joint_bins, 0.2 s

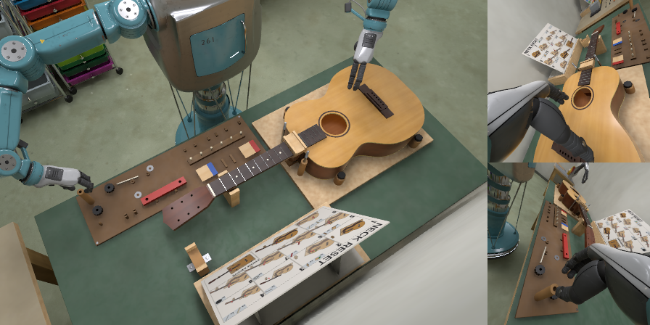R joints 68 95 -80 68 138 -76 -99, 325 -597 124, 0 1 -100, 50 87 0, 27, tips 15 26 124, 24 68 126, 6 68 126. L joints 80 76 -63 113 96 -65 -9, 461 303 229, 0 0 -100, -71 71 0, 96, tips 15 12 123, 21 -106 124, 4 -106 125. Torso joints 318. Base. Camera 919 -389 1089, -38 24 -89, 52 85 0

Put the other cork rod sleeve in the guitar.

128 127 128 123 129 125 124 73 128 128 128 128 128 128 128 128 128 128 128 128 128 128 128 128 255 128 128 128 128 128 128 128 128 128 128 128 128 128
